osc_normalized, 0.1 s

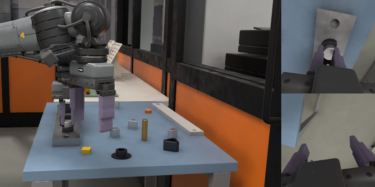R 330 -376 152, 0 0 -100, 51 -86 0, 94. L 280 -11 59, 0 1 -100, -100 1 0, 22. Base. Camera 290 -1086 333, 20 97 -17, 98 -19 3

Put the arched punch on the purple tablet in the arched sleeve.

[0.000, 0.000, 0.000, 0.000, 0.000, 0.000, -1.00, 0.002, -0.003, -0.005, 0.000, 0.000, 0.000, 0.21, 0.000, 0.000, 0.000]
